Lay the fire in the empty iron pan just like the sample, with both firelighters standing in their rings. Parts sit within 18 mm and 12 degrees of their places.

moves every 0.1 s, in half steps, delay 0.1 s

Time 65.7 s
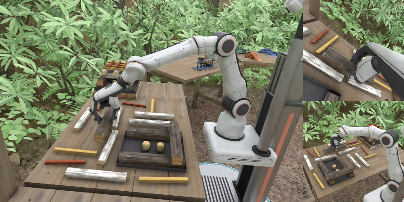C525 R456628470499600500400499504034t522540676i533595677m509595677r486558581l469559573e586537499

R578476435
R581478434
R575482441r499502499
R569486445500502497500
R559494451
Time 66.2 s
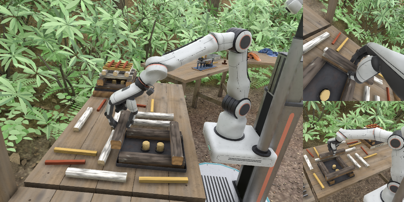C525 R477622452499600500400499505034t522540676i533595677m509595677r486560580l469559572e601532498

R550502458
R528516479
R511524493
R502524501
R500516503
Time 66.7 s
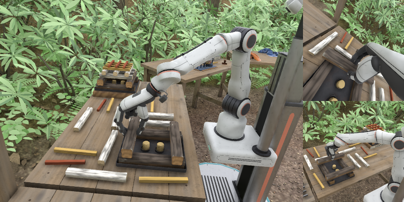C525 R487624443500600501400500506034t522540676i533595677m509595677r485561579l469559572e605531498

hold
R502498501
hold
R502498501
R502500501t501521494i499490498m499489496
R502502501t500507499i500497500m500496499
Rt500499500i500501500m500501500
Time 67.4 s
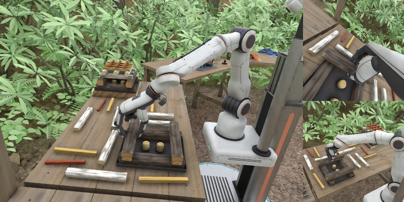C525 R487627443500600500400500506034t522539676i533595678m509595677r485561580l469559572e604531497

Rt500499500
R502496504t500499500i500502500m500502500
R502478504t500499500i500503500m500502500
R498458506t500498500i500503500m500503500
R483450517i500501500
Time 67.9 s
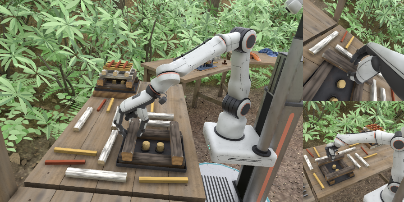C525 R487626443500600500400500506040t522536676i533598678m509597677r485561580l469559572e604531498

R463458532t500498500i500501500m500502500r500500504l500499502
R441474549t500498500r500499506l501497508
R428492562t500498500i500501500m500501500r501495507l501498505
R420502568i500501500r500497507l502497505
R420504568499500502500r500501505l501498504
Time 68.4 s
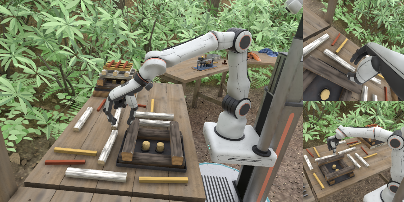C525 R473618455501600500400501505046t521533676i533600678m509600678r486558587l469556578e600532498

R418506570r500501505
R418508570r500500503l500500502
R420508568l501501502
R420510568r500499502
R421512567l500501502
